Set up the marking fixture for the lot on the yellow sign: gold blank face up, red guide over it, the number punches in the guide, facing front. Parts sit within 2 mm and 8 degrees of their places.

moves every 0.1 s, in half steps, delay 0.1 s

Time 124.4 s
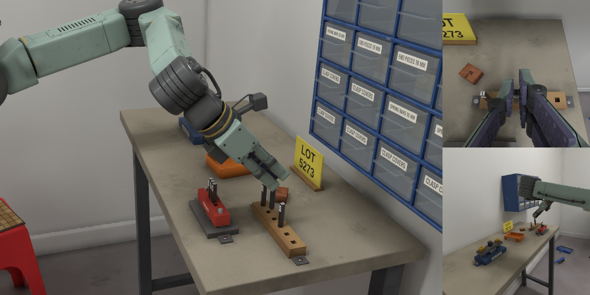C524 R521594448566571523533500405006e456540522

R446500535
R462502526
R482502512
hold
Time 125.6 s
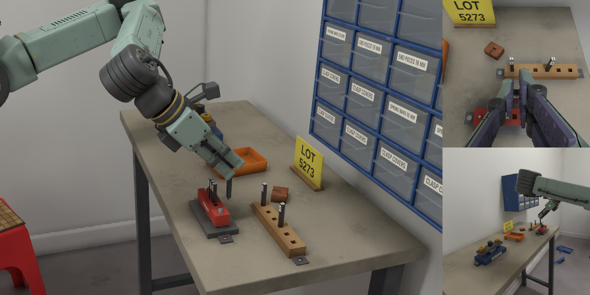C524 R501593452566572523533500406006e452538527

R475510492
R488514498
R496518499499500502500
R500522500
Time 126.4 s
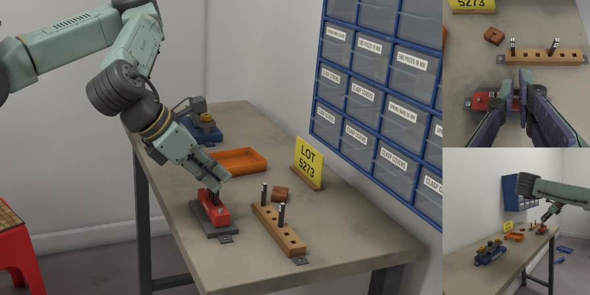C524 R498599451565573522533500406006e453540526

hold
R500502500500500500510
R500500500500500500506
hold
hold
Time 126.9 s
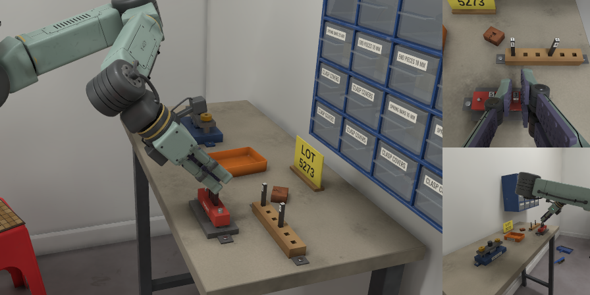C524 R498599451565573522533500406013e453540526

hold
hold
R500490500501500498508
R498478499501500498520
R490470498501500496500
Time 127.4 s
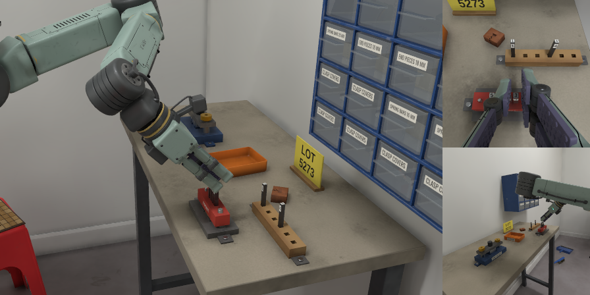C524 R498597451566572523533500406013e453539526

R483470500501500496532
R473472498501500496500
R467476498501500496540
R460480497502500494540
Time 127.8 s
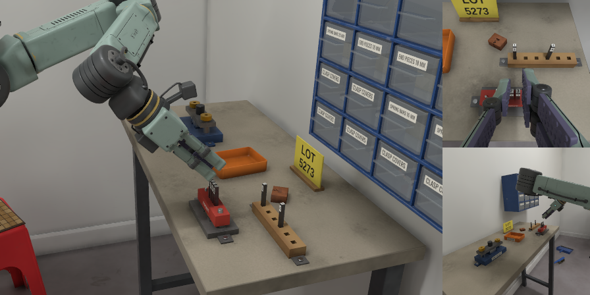C524 R493591451568570523533500405020e452535526

R458484497502500494540
R462486498501500496538
R468488499501500498533
R475492497
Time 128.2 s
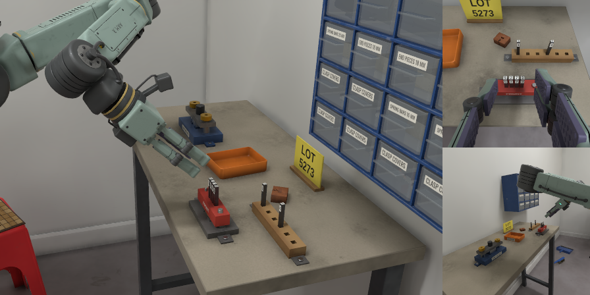C524 R486588450570568524532500405051e452533525

R484494498503500499500
hold
R498500499
hold
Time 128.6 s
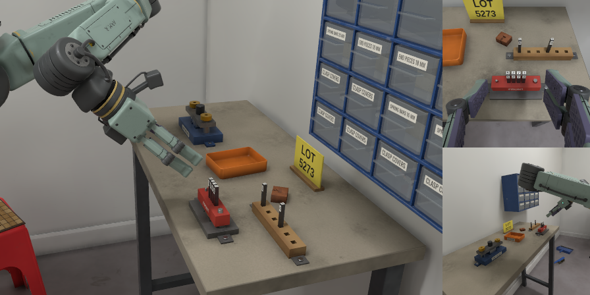C524 R483587450570567524532500405070e452532523

R500500500
hold
hold
hold
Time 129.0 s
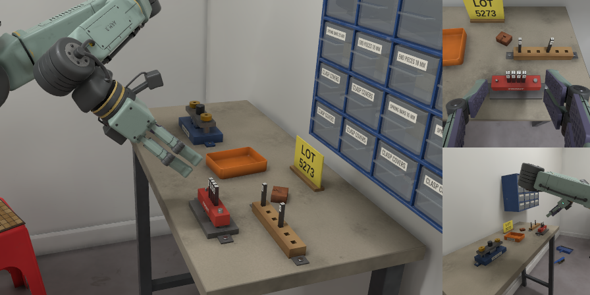C524 R483587450570567524532500405070e452532523

hold
hold
hold
hold
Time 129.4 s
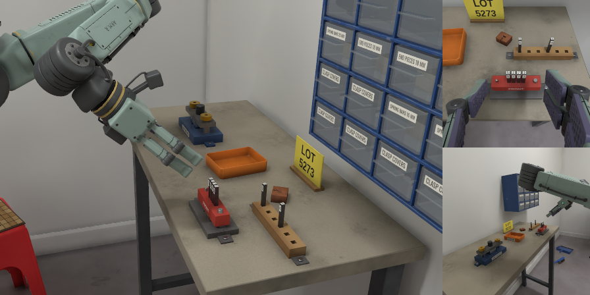C524 R483587450570567524532500405070e452532523

done
